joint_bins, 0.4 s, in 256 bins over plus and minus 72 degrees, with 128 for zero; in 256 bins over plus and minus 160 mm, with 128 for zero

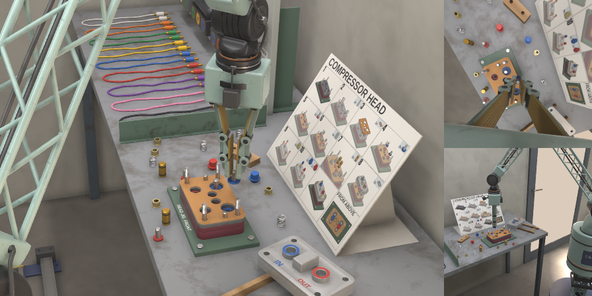R joints 86 36 107 0 37 -15, 76 -740 123, 0 -1 -100, -95 -31 0, 11. Torso joints 99. Base. Camera -590 392 930, 45 -74 -50, -84 -54 3

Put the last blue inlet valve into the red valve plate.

130 125 140 128 119 79 12 128 128 128 128
